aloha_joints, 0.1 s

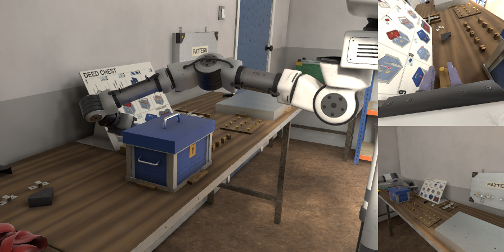R joints 5 101 -126 53 76 -110 -50, 883 -7 80, -1 -87 -50, -100 1 0, 31. Torso joints 576. Base. Camera 166 966 445, 44 -85 -28, -89 -46 2
[0.092, 1.755, -2.200, 0.930, 1.333, -1.915, -0.880, 0.28, 0.576, 0.000, 0.000, 0.000]

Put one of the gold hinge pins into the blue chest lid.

[0.108, 1.742, -2.201, 0.946, 1.322, -1.900, -0.868, 0.28, 0.576, 0.000, 0.000, 0.000]
